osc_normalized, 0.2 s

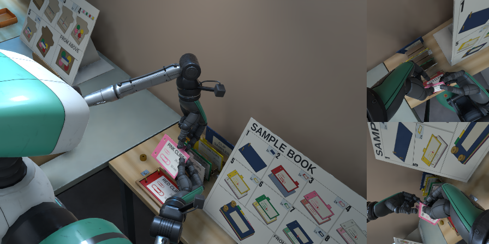R 505 34 133, 49 85 21, 75 -28 -60, 0, tips 15 39 124, 21 51 126, 4 51 125, -12 48 122, -27 49 109. L 537 69 152, -68 -16 -71, -73 6 69, 9, tips 15 -30 125, 15 -65 126, 7 -44 70, -10 -42 60, -21 -39 55. Base. Camera -54 -510 1000, 52 52 -68, 73 -68 4

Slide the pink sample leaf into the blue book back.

[0.000, 0.000, 0.000, 0.000, 0.000, 0.000, 1.00, 0.000, 0.000, 0.000, 0.000, 0.000, 0.000, 0.000, 0.000, 0.000, 0.000, 0.000, 0.000, 0.000, 0.000, 0.000, 0.022, 0.005, 0.022, 0.000, 0.000, 0.000, 0.89, 0.000, 0.000, 0.000, 0.002, 0.009, 0.006, 0.000, -0.005, 0.000, -0.006, -0.008, -0.003, 0.000, 0.000, 0.000, 0.000, 0.000, 0.000]
